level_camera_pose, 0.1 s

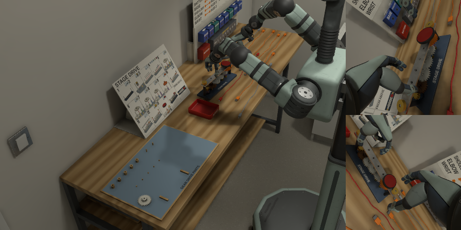R 266 1037 1844, 0 100 -1, -92 1 38, 69, tips 13 -1 104, 20 81 106, 5 81 105, -8 34 56. L 138 1087 1737, 0 100 -1, 40 0 -92, 54, tips 13 -4 105, 20 -70 105, 5 -72 105, -9 -34 56. Base. Camera 1203, -4 62 79, 100 7 0
R566759711500600499408501538069t500500500i500500500m500500500r500500500 L534772684500600499540500408054t500500500i500500500m500500500r500500500 B500500500

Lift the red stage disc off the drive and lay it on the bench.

R557765710500600500407500536070i500499500m500501500 L534772684500600500541500409047t500497500i500505500m500505500
